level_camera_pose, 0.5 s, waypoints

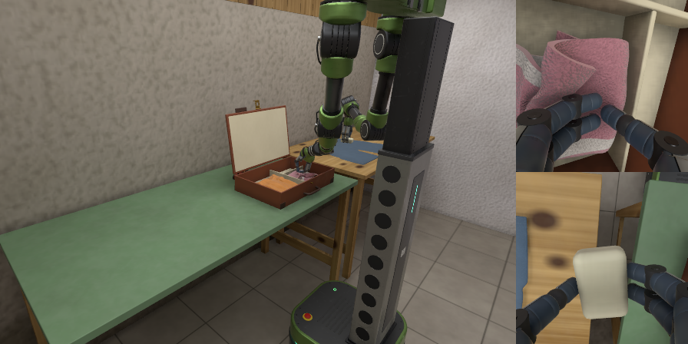R 552 463 1835, 0 100 0, -54 0 -84, 41, tips 0 -29 145, 12 29 146, -12 30 146. L 248 610 1666, -31 91 28, -67 -42 62, 0, tips 0 7 143, 12 -8 145, -12 -8 145. Base. Camera 665, 1 35 94, 100 -2 0
R638616709500600500446500416041t500500500i500500500m500500500 L562653667469591528433458562000t500500500i500500500m500500500 B500500500

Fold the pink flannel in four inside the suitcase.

R638616709500600500446500416026t500511497i500490497m500490498 L561656667468590530434456561005t500504502i500497502m500497501
